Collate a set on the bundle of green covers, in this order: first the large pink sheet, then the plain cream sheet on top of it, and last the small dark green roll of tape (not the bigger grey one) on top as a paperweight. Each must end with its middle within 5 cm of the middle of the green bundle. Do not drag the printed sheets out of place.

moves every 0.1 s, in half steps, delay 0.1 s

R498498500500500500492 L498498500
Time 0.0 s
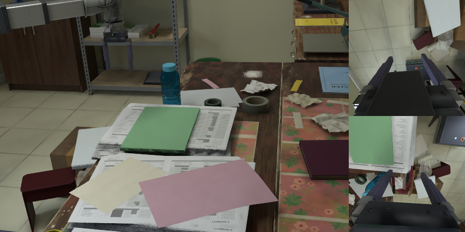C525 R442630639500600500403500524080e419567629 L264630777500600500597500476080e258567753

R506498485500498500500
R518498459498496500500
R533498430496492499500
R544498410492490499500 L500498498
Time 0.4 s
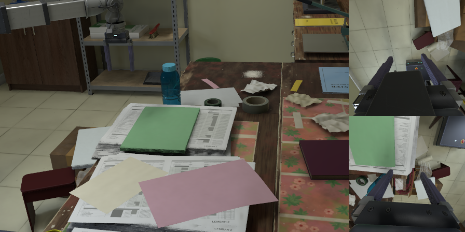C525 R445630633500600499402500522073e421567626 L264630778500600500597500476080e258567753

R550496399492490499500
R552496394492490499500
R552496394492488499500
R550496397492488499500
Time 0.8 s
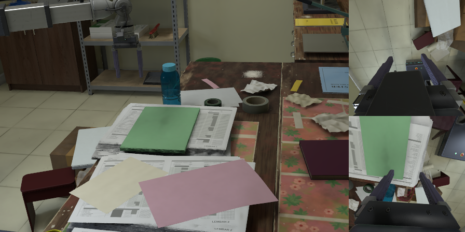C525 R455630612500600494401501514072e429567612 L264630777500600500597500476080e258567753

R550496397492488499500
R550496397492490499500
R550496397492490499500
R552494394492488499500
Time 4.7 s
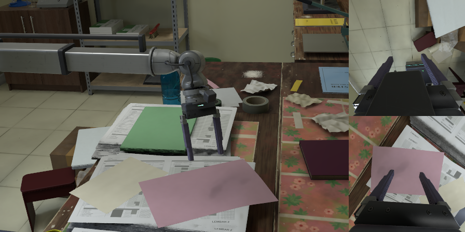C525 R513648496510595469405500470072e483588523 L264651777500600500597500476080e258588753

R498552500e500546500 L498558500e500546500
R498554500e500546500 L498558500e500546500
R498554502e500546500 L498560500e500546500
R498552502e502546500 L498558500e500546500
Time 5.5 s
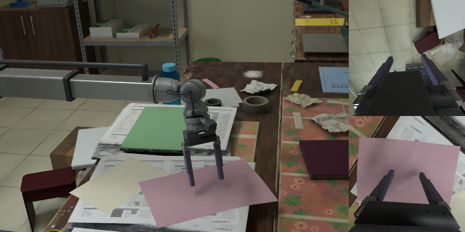C525 R513668496510594468405500470072e483608524 L264671777500600500597500476080e258608753

hold
R498494500
hold
hold
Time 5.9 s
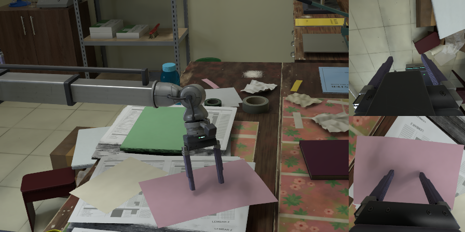C525 R513670496510594467405500470072e483611524 L264673777500600500597500476080e257611753

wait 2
R498498500 L500502502
R498500500
R498500500 L498504500
R498502500 L498506500
R498504500 L498508500
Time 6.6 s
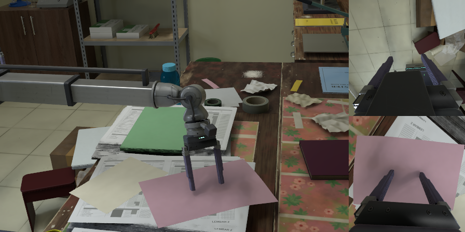C525 R513670496510594467405500470072e483611524 L264674777500600500597500476080e258611753

R498504500 L498508500
R498504500 L498508500
R498504500 L498508500
R498506500 L498508500
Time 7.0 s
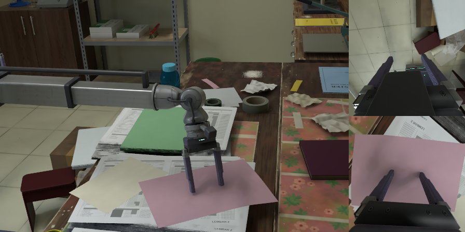C525 R513672496510594467405500470072e483613524 L264675777500600500597500476080e258613753

R500506500 L498510500
R500496500e500498500 L500496500e500498500
L502492500
hold
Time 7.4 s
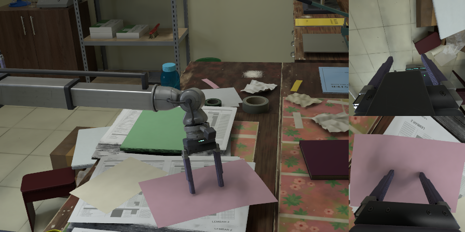C525 R513672496510594467405500470072e483614524 L263677777500600500597500476080e258614753

hold
R498496500
hold
R498498500 L498500500
L498502500
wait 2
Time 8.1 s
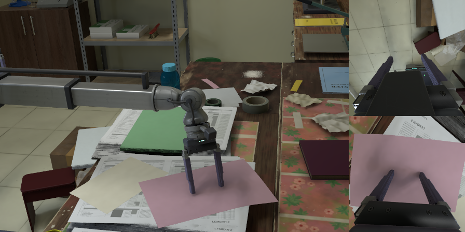C525 R513672496510594467405500470072e483613524 L264676777500600500597500476080e258613753

R498498500500502500490
R498498500500502500490
R498498500500500500490
R498498500500496500500
R498498500500498500490
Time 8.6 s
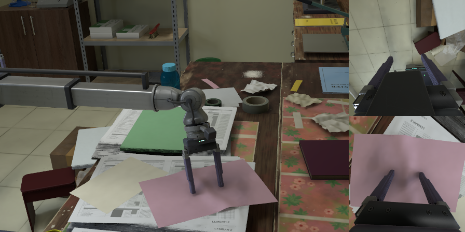C525 R513673496510594467405500470065e483614524 L264676777500600500597500476080e258614753

R500498500500500500490
R500498500500500500490
R500498500500500500490
R498498500502500500490
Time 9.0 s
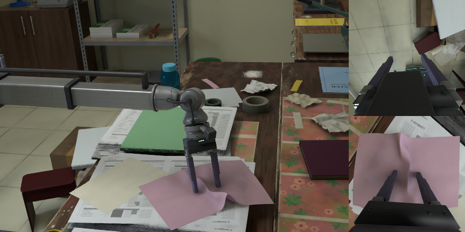C525 R513672496511594467405500469051e482614524 L264676777500600500597500476080e258614753

R500498500502500500490
R500498500500500500490
R500498500500500500490
R500498500500500500490
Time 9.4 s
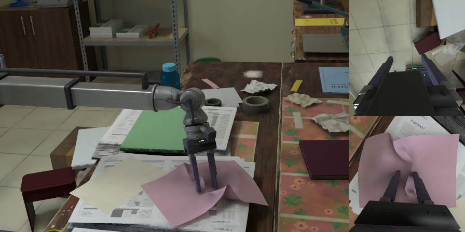C525 R513673496510594467405500470034e482614524 L264676777500600500597500476080e258614753

R500498500500500500490
R500498500500502500490
R498498500500502500490
hold
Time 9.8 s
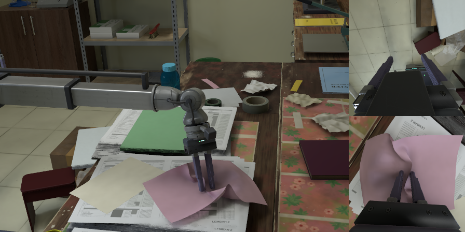C525 R513673496510594467405500470016e482614524 L264676777500600500597500476080e258614753

R498498500500500500504
hold
hold
hold
hold
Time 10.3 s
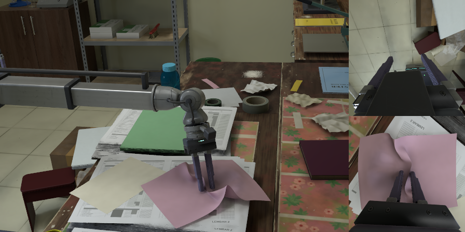C525 R513673496510594467405500470020e482614524 L264676777500600500597500476080e258614753

hold
hold
hold
R500496500498500500496
R500494500496500499500
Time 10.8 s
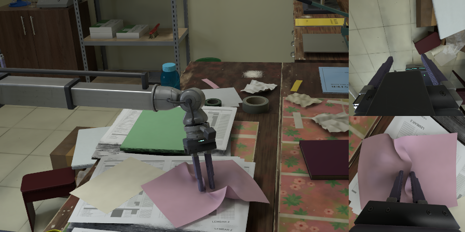C525 R513672496510594467405500470020e482614524 L264676777500600500597500476080e258614753

R500494502496500499500
R498492502496500499490
R498494502498498498492
R498494500498498498495
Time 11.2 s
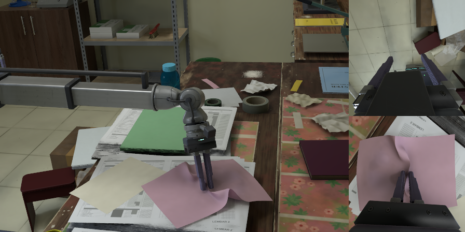C525 R513672496511593464405500470008e482614526 L264676777500600500597500476080e258614753

hold
R498496500500502500500
hold
hold
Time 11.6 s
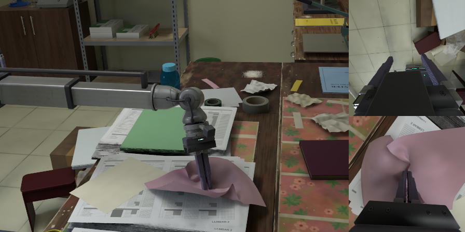C525 R513672496511592464405500470003e482614526 L264676777500600500597500476080e258614753

hold
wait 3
R498492500 L498494500
R498480500e500484500 L498484500e500484500
R498466500e500470500 L498470500e500470500
